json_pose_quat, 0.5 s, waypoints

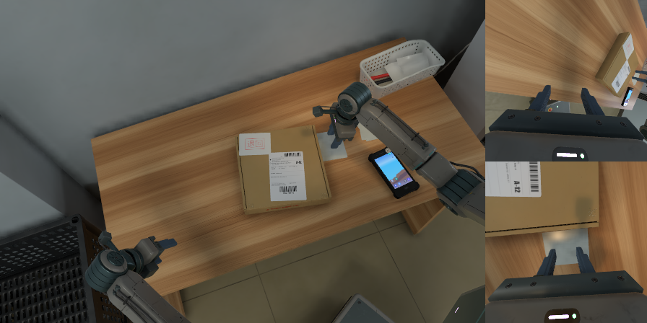R 598 -430 793, 11 13 -99, 75 -66 -1, 39. L 709 172 887, 2 -52 -85, -16 -84 51, 60. Camera 312 163 1904, 36 -28 -89, -74 -67 -9
{"right": {"position": [0.598, -0.430, 0.793], "rotation": [0.039, -0.908, -0.409, -0.076], "gripper": 0.039}, "left": {"position": [0.709, 0.172, 0.887], "rotation": [0.271, 0.959, -0.077, 0.031], "gripper": 0.060}}

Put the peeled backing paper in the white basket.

{"right": {"position": [0.597, -0.430, 0.782], "rotation": [0.041, -0.908, -0.409, -0.076]}, "left": {"position": [0.709, 0.173, 0.887]}}
